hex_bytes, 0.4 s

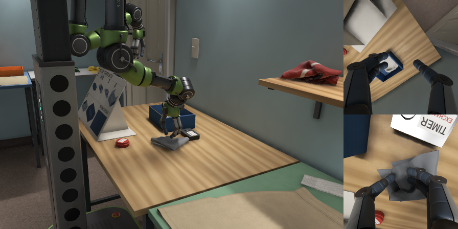R 4 503 1239, -1 100 1, 77 1 -63, 25, tips 0 -21 144, 12 21 145, -12 21 146. L -177 200 1633, 0 100 0, 33 0 94, 54, tips 0 36 146, 12 -35 147, -12 -35 146. Base. Camera 537, 1 32 95, 100 -3 0

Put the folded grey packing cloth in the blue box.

7C69717027EC807801B028007E280380081B80580081F7FE80080080080080080090B800800800800800800800800800800800800
